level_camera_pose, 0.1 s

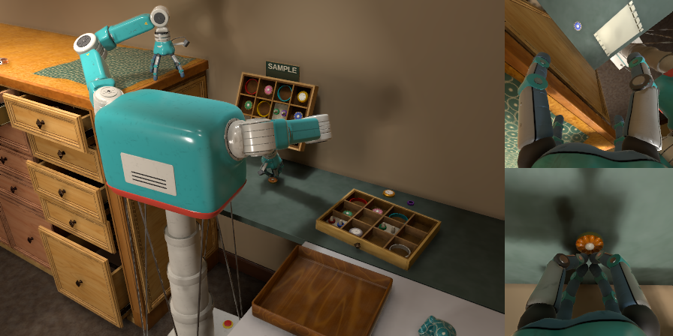R 77 989 1662, 18 93 32, -28 -26 92, 7, tips 0 -11 123, 11 0 123, 0 10 123, -10 0 123. L -347 560 1734, 0 100 0, 89 0 -45, 126, tips 0 73 123, 73 0 123, 0 -73 123, -73 0 123. Base. Camera 1021, -1 50 87, 100 2 0
R519747666518593532472474592007t500500500i500500500m500500500r500500500 L413640683500600500589500455126t500500500i500500500m500500500r500500500 B500500500

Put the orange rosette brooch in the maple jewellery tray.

R519749666518593532472474592008
